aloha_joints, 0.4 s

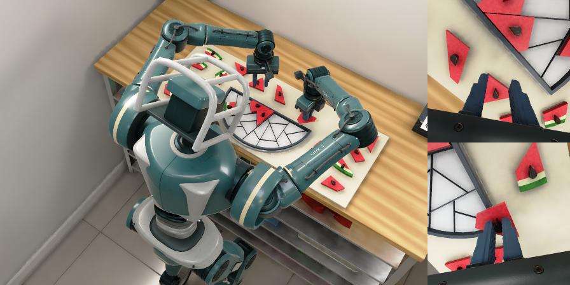R joints 110 23 -125 85 -67 66 -27, 516 -128 85, 1 1 -100, 98 -19 1, 11. L joints 97 18 -106 72 102 -79 -94, 544 84 85, -1 -2 -100, -56 83 -1, 30. Torso joints 419. Base. Camera -519 -471 1521, 44 32 -84, 58 -81 0
[1.699, 0.316, -1.856, 1.260, 1.782, -1.372, -1.644, 0.27, 1.927, 0.405, -2.180, 1.489, -1.178, 1.155, -0.478, 0.10, 0.419, 0.000, 0.000, 0.000]

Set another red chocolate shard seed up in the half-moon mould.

[1.647, 0.295, -1.864, 1.063, 1.784, -1.367, -1.552, 0.27, 1.955, 0.378, -2.202, 1.630, -1.194, 1.095, -0.355, 0.07, 0.418, 0.000, 0.000, 0.000]
